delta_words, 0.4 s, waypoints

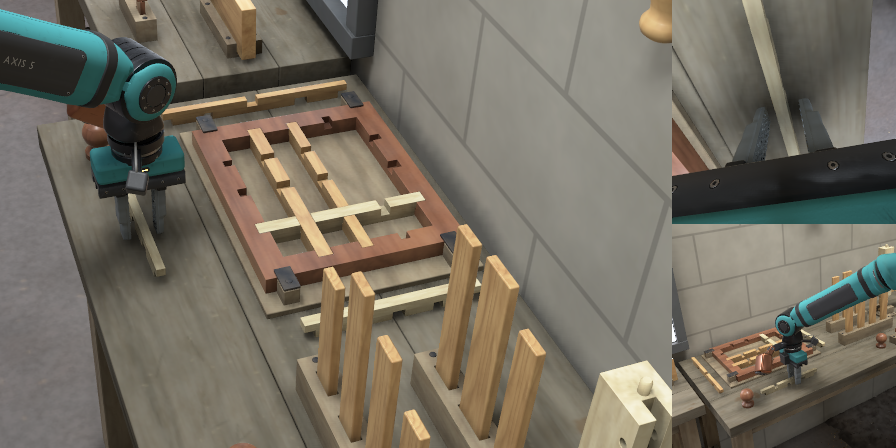R -206 944 1148, 0 100 0, -93 0 -37, 33. Camera 1662, 3 63 78, 100 -5 0

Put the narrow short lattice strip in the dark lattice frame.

R right 0 close 6
